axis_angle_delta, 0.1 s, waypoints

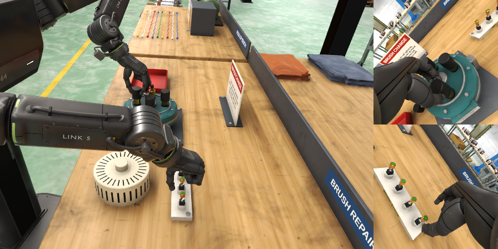R 675 -215 974, 0 0 -100, 81 58 0, 30, tips 13 10 105, 12 69 105, 5 37 62, -9 33 56, -18 33 50. L 451 102 1016, -1 -2 -100, -99 -15 2, 22, tips 10 -22 104, 21 -57 106, 5 -57 105, -8 -34 49, -18 -34 44. Base. Camera 731 -655 1435, -12 82 -56, 98 19 7

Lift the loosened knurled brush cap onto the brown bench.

right position: 0.0 -0.3 0.0; rotation: 0.40 -0.14 -0.91 0.7; gripper: 3.1; thumb: -0.1 -0.1 0.0; index: 0.0 0.1 0.0; middle: 0.0 0.0 0.0; ring: 0.0 0.0 0.0; little: 0.0 0.0 0.0
left position: 0.2 -0.1 0.5; rotation: 0.02 0.00 1.00 60.9; gripper: 0.7; thumb: 0.7 -2.6 -1.0; index: -0.3 1.3 -0.4; middle: -0.1 1.1 -0.4; ring: -0.1 -0.2 -0.2; little: 0.0 -0.1 -0.1
base: 0.0 0.0 0.0
